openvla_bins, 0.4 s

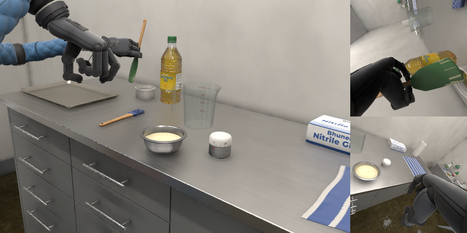R -176 -69 683, -3 95 32, 100 5 -6, 19, tips 17 22 108, 26 71 109, 6 44 75, -13 40 66. L -153 -257 1373, 65 12 75, -75 1 66, 3, tips 18 -32 107, 25 -57 108, 6 -45 63, -14 -43 56. Camera 400, 3 -95 -32

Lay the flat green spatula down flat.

128 128 128 128 128 128 50 128 128 128 128 128 128 128 128 128 128 128 128 102 151 99 92 109 167 0 128 128 128 128 128 128 128 128 128 128 128 128
